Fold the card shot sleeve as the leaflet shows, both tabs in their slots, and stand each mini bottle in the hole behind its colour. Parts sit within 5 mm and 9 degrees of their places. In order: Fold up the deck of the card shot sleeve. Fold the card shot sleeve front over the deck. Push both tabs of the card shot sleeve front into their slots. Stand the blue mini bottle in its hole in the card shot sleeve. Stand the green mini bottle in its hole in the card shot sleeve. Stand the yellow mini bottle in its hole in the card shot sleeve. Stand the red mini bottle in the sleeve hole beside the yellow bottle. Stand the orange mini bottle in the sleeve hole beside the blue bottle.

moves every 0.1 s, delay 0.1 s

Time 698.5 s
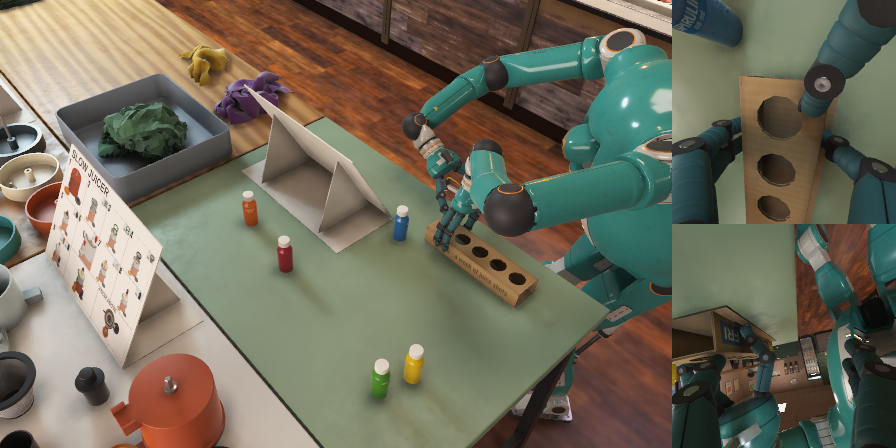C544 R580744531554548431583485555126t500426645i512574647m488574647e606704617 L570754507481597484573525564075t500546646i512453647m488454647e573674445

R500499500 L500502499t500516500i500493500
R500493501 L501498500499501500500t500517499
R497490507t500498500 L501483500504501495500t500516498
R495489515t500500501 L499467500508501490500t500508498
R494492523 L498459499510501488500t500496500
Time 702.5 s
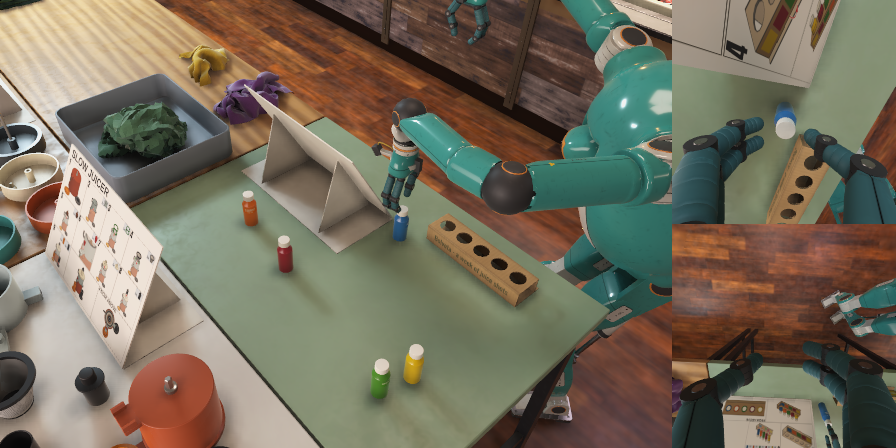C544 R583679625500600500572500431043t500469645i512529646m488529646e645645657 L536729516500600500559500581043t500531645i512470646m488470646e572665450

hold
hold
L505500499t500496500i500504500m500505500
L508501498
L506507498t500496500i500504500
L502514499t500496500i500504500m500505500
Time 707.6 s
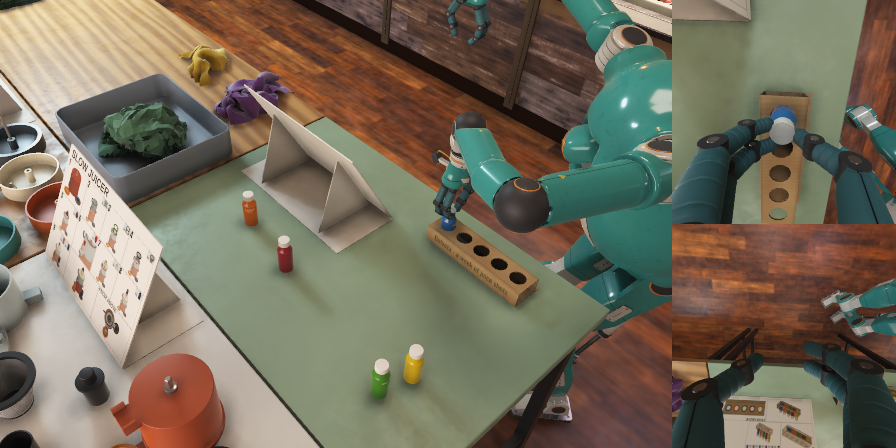C544 R583679624500600500572500431043t500469645i512529646m488529646e645645657 L567736513499600500578501563016t500517645i512481646m488486645e576666439

Lt500500501i500501500m500501500
Lt500502500i500499500m500498500
Lt500503500i500497500m500497500
Lt500503499i500496500m500495500
L500500501t500508500i500492500m500490501
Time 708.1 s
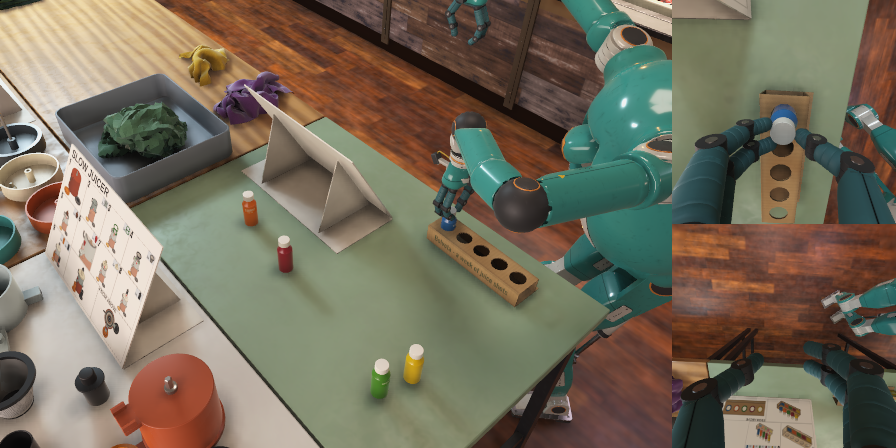C544 R583679624500600500572500431043t500469645i512529646m488529646e645645657 L567736513499600499578501563023t500521645i512478646m488484645e575666440

Lt500510500i500492500m500488501
Lt500508501m500490501
Lm500493500
hold
Lm500498500
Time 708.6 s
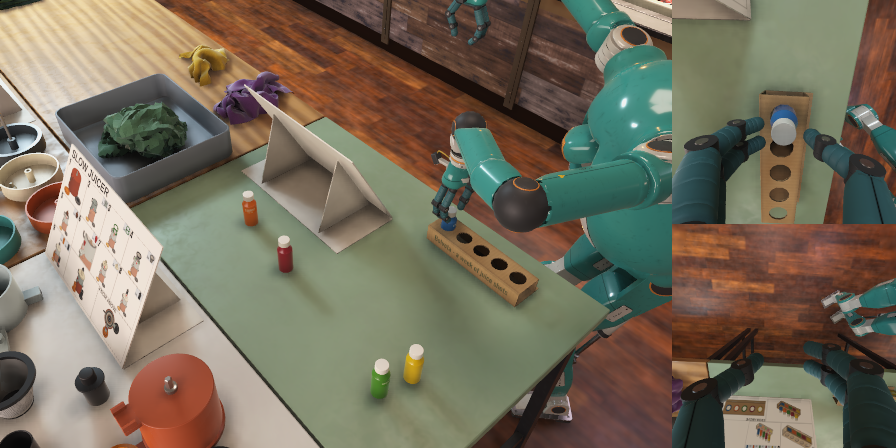C544 R583679624500600500572500431043t500469645i512529646m488529646e645645657 L567736513499600499578501563043t500531646i512470647m488471646e575666440

L500499500
L500491500
L500477500
L497473492
L491478478
L485486465e517488470
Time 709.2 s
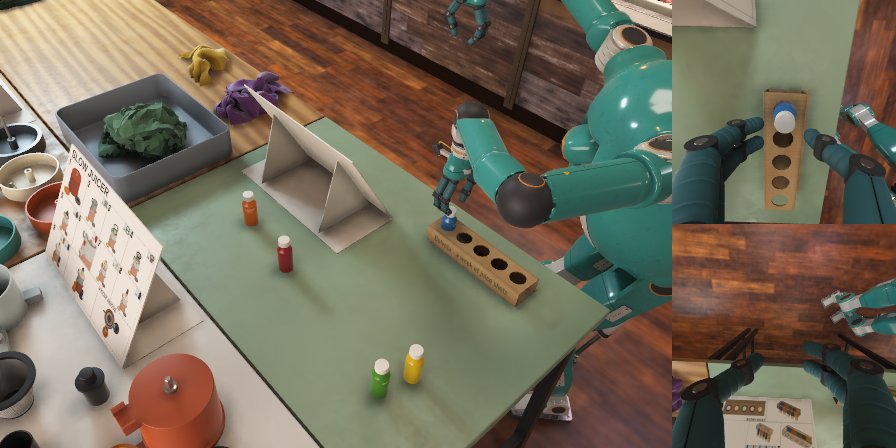C544 R583679625500600499572500431043t500469645i512529646m488529646e645645657 L565726509499600499578502563043t500531646i512470647m488470646e578661435

L481495455e521492466
L478500451500500500500e523496466
L478502450
L478501450
L479502450
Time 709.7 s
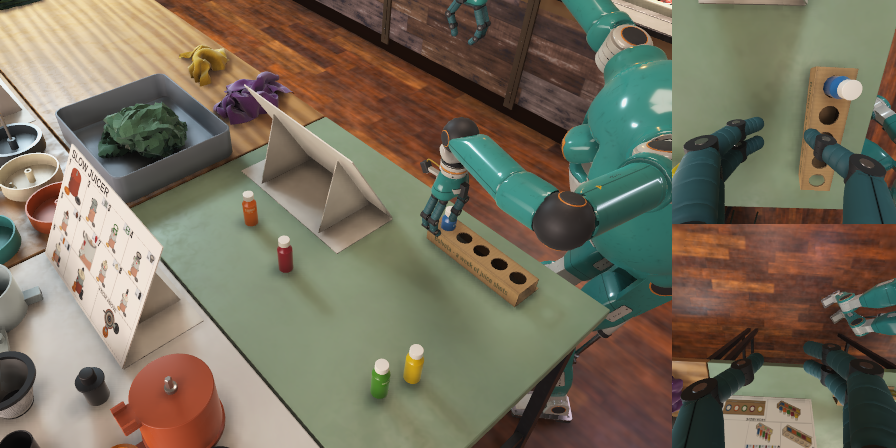C544 R583679624500600499572500431043t500469645i512529646m488529646e645645657 L553725483499600499578501563043t500531646i512470647m488470646e590658418

L479502450500500500500
L478502450
L478501450
L479501450
L479501451500500500500
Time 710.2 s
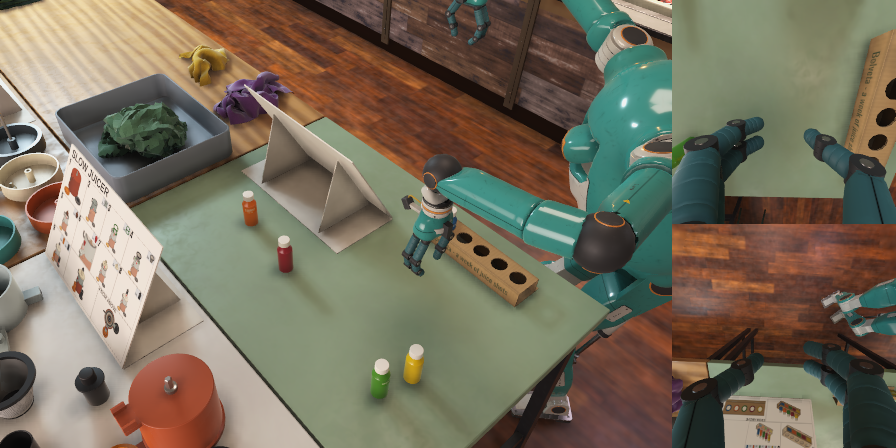C544 R583679624500600500572500431043t500469645i512529646m488529646e645645657 L542726458500600500578500563043t500531646i512470647m488470646e600658408

L478502451e506498495
L478502450
L478501450
L479502450
L478501450
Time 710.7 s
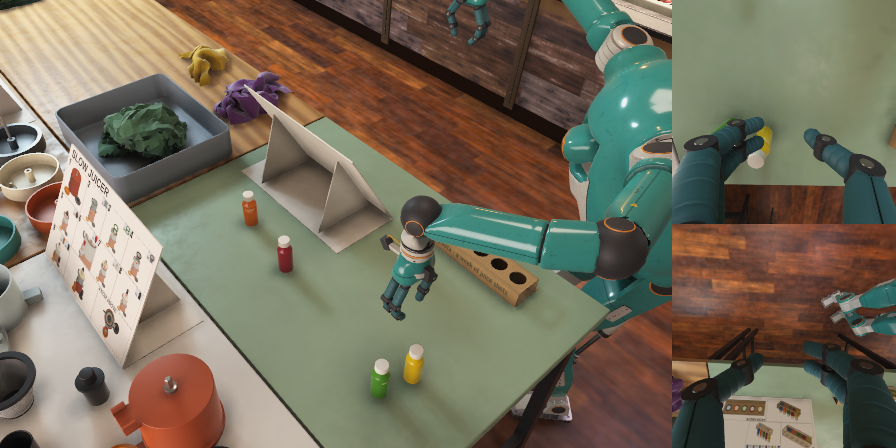C544 R583679624500600500572500431043t500469645i512529646m488529646e645645657 L528727427500600500578500563043t500531646i512470647m488470646e601660407

L478501450
L478502451
L483503462
L493505483
L498505497499500500500
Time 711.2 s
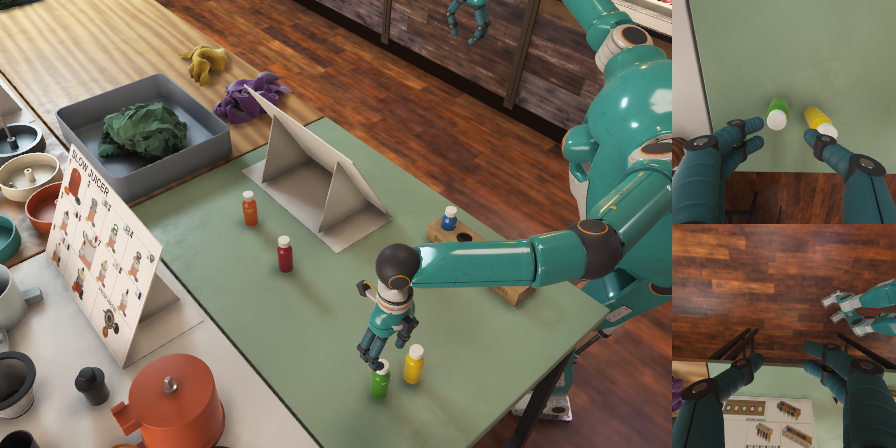C544 R583679624500600500572500431043t500469645i512529646m488529646e645645657 L519728406500600501578499563043t500531646i512470647m488470646e594665413

hold
hold
hold
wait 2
L500499500
hold
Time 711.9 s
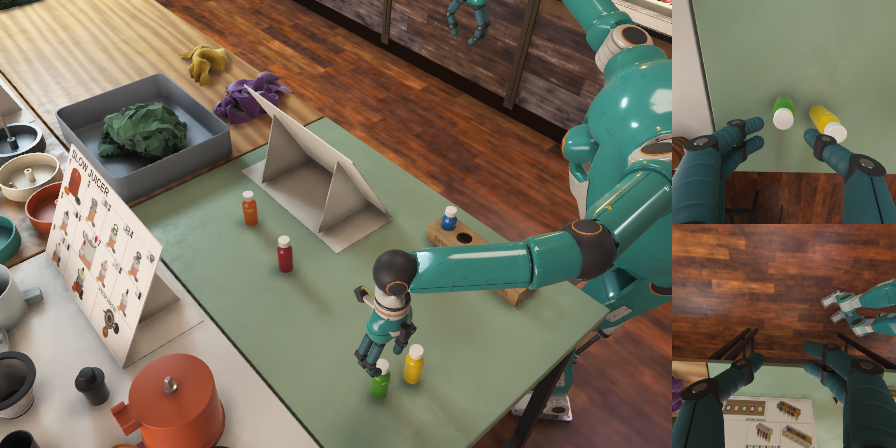C544 R583679624500600500572500431043t500469645i512529646m488529646e645645657 L519729406500600500578500563043t500531646i512470647m488470646e594665413

hold
hold
L498507502t500495500i500505500m500505500
L497515503
L498517502t500495500i500505500
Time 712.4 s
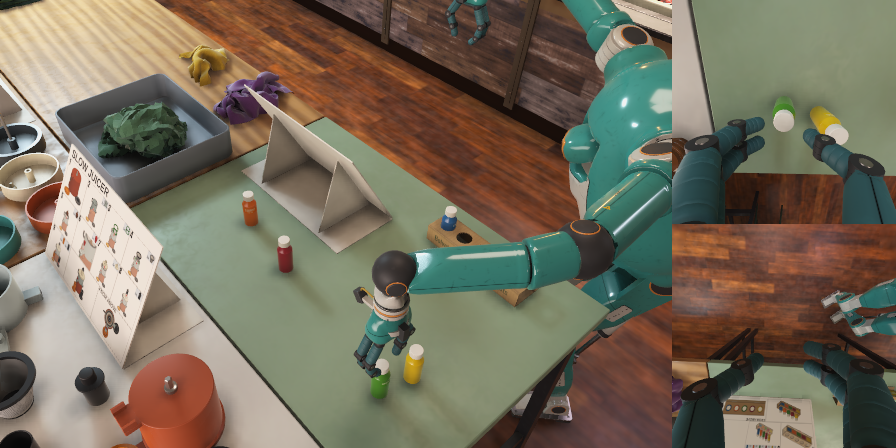C544 R583679624500600500572500431043t500469645i512529646m488529646e645645657 L518732407500600500578500563037t500527646i512473647m488473646e593667414

L499515501t500495500i500505500m500504500
L500512500t500495500i500505500m500504500
L500509500t500495500i500505500m500504500
L500505500t500495500i500505500m500504500
Lt500495500i500505500m500504500
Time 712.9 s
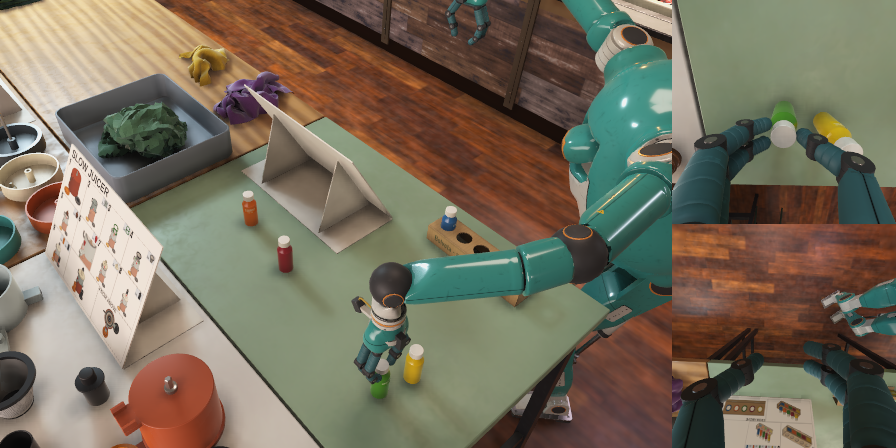C544 R583679624500600500572500431043t500469645i512529646m488529646e645645657 L518738407500600500578500563023t500520646i512481647m488479646e592669414

Lt500497500i500505500m500504500
Lt500500499i500500499m500504500
Li500500499m500504500
Lm500505500
Lt500496499i500503500m500501500
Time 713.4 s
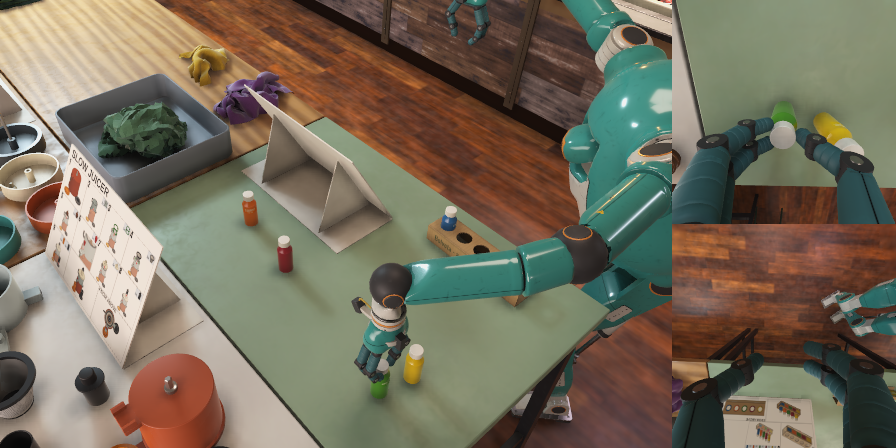C544 R583679624500600500572500431043t500469645i512529646m488529646e645645657 L518738407500600500578500563021t500521645i512481646m488484647e592669414

L500499500t500491498i500506499m500503499
L500493500m500503498
L500483500t500491497i500507498m500505498
L500467500m500506497
L500453501t500491496i500508497m500507497
